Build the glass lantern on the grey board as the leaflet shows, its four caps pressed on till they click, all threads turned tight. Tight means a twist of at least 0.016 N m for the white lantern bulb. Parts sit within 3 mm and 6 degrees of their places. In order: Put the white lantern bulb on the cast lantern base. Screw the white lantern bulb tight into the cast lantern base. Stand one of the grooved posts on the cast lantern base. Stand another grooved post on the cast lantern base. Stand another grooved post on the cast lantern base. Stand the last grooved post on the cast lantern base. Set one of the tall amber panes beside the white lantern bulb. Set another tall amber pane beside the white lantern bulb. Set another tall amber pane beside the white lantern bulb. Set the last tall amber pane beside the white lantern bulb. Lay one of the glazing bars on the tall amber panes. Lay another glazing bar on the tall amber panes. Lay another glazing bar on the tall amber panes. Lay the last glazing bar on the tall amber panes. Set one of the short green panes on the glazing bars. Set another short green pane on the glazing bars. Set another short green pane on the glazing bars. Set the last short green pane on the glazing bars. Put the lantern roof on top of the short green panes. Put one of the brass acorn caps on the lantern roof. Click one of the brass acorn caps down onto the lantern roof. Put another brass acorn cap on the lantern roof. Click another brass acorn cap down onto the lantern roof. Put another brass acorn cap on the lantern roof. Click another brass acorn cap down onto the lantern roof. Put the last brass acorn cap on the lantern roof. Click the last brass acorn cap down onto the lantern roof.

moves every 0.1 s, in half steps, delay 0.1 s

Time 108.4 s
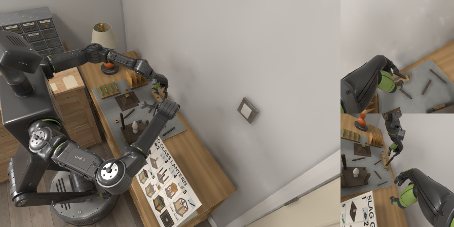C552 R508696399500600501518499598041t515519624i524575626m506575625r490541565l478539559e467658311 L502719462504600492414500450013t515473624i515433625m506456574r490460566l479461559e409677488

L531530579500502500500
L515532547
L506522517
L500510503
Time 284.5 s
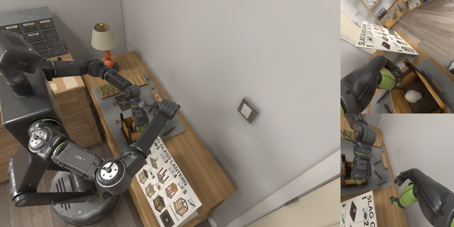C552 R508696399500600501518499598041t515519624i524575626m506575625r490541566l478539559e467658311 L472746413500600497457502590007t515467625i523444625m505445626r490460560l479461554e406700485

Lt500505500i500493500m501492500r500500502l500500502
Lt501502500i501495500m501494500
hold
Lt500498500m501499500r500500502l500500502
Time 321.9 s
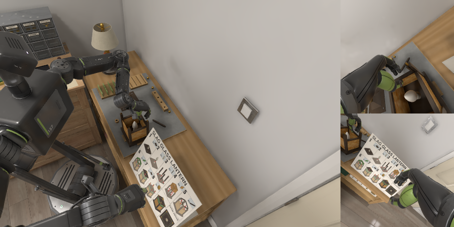C552 R479696304500600501577499564041t515519624i524575626m506575625r490541566l478539559e391658263 L477742432500600501415500448019t515470625i524437625m506437625r490460566l479461559e440689494

L524478511499558502500
L533490516500578503500
L538496520499588502500e439472554
L538500517499590502500e447476545
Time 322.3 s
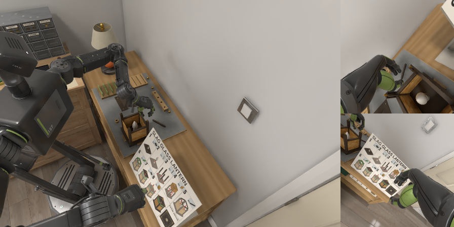C552 R479696304500600501577499564041t515519624i524575626m506575625r490541566l478539559e391658263 L482738434499600502401499486019t515471625i524436625m506436625r490460566l479461559e432684503

L534504514499584502500e465478528
L530506514497574500500e480482515
L530508514497570500500
L529510512497566500500
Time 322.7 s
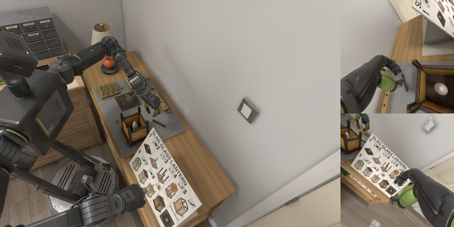C552 R479696304500600501577499564041t515519624i524575626m506575625r490541566l478539559e391658263 L490739437499600502412498547019t515471625i524436625m506436625r490460566l479461559e425679510

L527510511497562500500
L526514513498564499500
L525518510500566500500
L528520510500568500500e541538461
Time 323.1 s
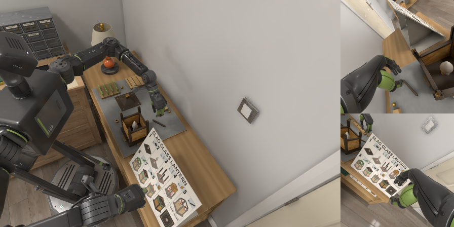C552 R479696305500600501577499564041t515519624i524575626m506575625r490541566l478539559e391658263 L497742440499600501445499583019t515471625i524436625m506436625r490460566l479461559e428680507

L530530511500574500500e552552444
L530542514499580502500e565544424
L529552512497574500500e567536412
L525564510498562499500e563530404
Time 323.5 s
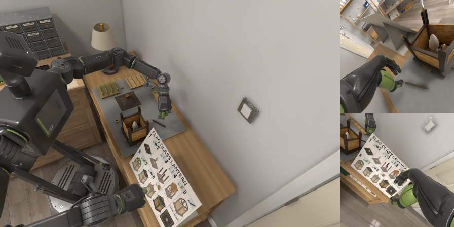C552 R479696305500600501577499564041t515519624i524575626m506575625r490541566l478539559e391658263 L504749443499600500497500600019t515471625i524436625m506436625r490460566l479461559e439689495

L517566508501546498500e549530409
L506550505501526498500
L500534503501510498500
L499514504
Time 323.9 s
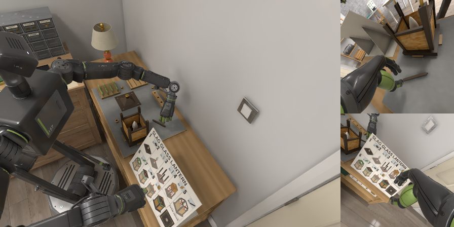C552 R479696304500600501577499564041t515519624i524575626m506575625r490541566l478539559e390658263 L509763444499600499532501595019t515471625i524436625m506436625r490460566l479461559e449696478

L498504503
hold
hold
hold
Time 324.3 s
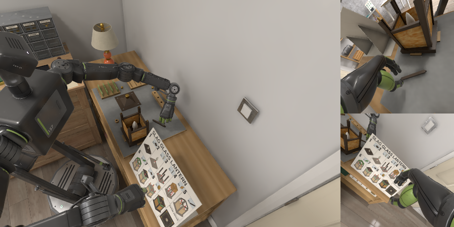C552 R479696304500600501577499564041t515519624i524575626m506575625r490541566l478539559e390658263 L509765444500600500533500594019t515471625i524436625m506436625r490460566l479461559e450697476

hold
hold
L490504503
L482512506
L470524512
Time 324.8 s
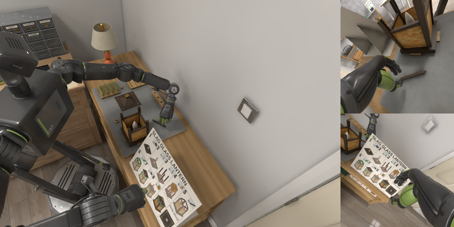C552 R479696304500600501577499564041t515519624i524575626m506575625r490541566l478539559e390658263 L508765444500600500533500594019t515471625i524436625m506436625r490460566l479461559e449697477

L466530514500502500500
L473530512
L485526506
L493520502
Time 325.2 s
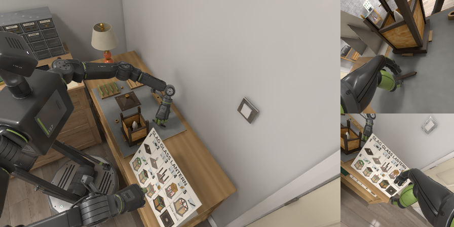C552 R479696305500600501577499564041t515519624i524575626m506575625r490541566l478539559e391658263 L502773447500600500534500594019t515471625i524436625m506436625r490460566l479461559e445700482

L496516499
L497508500
hold
L497500500t499500500
hold
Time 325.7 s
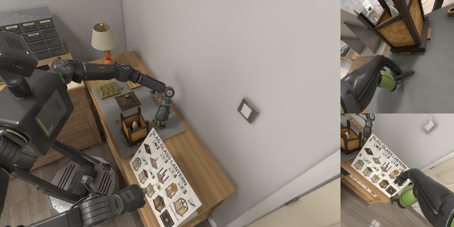C552 R479696304500600501577499564041t515519624i524575626m506575625r490541566l478539559e391658263 L502776447500600500534500594019t515470625i524436625m506436625r490460566l479461559e445702481

Lt499494500i500504500m500505500
Lt500494500
L498498499t500493500i500505500m500505500
Lt500492499i500505500m500506500
Lt500492499i500505500m500506500
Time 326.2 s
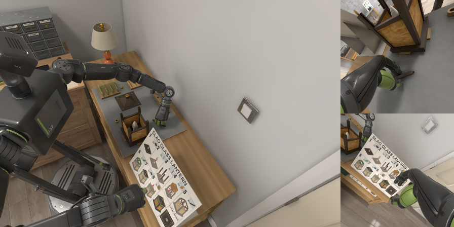C552 R479696304500600501577499564041t515519624i524575626m506575625r490541566l478539559e391658263 L502775447500600500534500594012t515467625i524440625m506441626r490460566l479461559e445702481

Lt500497499i500505500m500501499
L497500500
Lt500487496i499504498m500506497r500500499
Lt502479493i498507497m499511496r500500497l501499498
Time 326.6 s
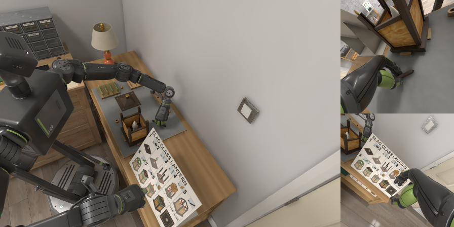C552 R479696304500600501577499564041t515519624i524575626m506575625r490541566l478539559e391658263 L502775447500600500534500594007t515466625i524444626m506442626r490460566l479461559e445702481

Lt503472488i497510495m499514494
Li498511495m499512494r500500497l501500497
Lt503473489i498511495r500500497l500500498
Lt502474489r500500497l500500498
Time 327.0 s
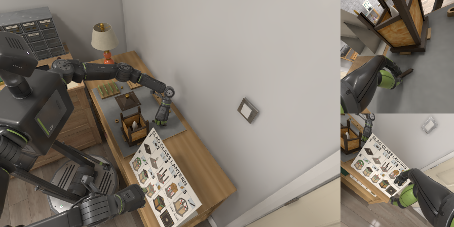C552 R479696304500600501577499564041t515519624i524575626m506575625r490541566l478539559e391658263 L502776447500600500534500594004t516463625i524444625m507444625r490460563l479460557e445702481

Lr500500497l500500498
hold
Lr500499498l502502499
hold
Ll501501500
hold
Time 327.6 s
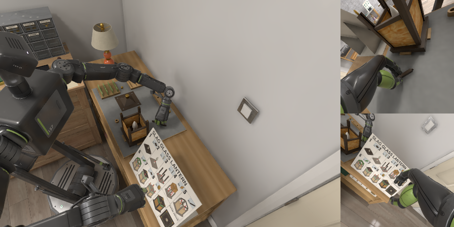C552 R479696304500600501577499564041t515519624i524575626m506575625r490541566l478539559e391658263 L502776447500600500534500594004t516464625i524444625m507444625r491460559l480461554e445702481

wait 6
L497480500
L497458500
L499428502e496462528
L497402500e495450532
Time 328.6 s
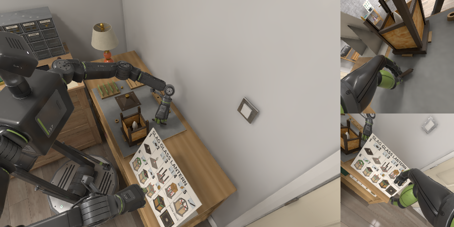C552 R479696304500600501577499564041t515519624i524575626m506575625r490541566l478539559e391658263 L502770447500600500534500594004t516464625i524444625m507444625r491459559l480462554e445700484

L491386495500502500500
L482384491500506500500
L468390482500512500500
L454398474499520502500
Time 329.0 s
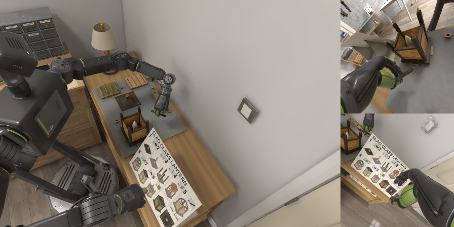C552 R479696304500600501577499564041t515519624i524575626m506575625r490541566l478539559e390658263 L500748446501600500536500593004t516464625i524444625m507444625r491459559l480462554e442689491

L439410464499526502500e492468517
L427420457499530502500e494466513
L414438450500534500500
L410454447500538500500
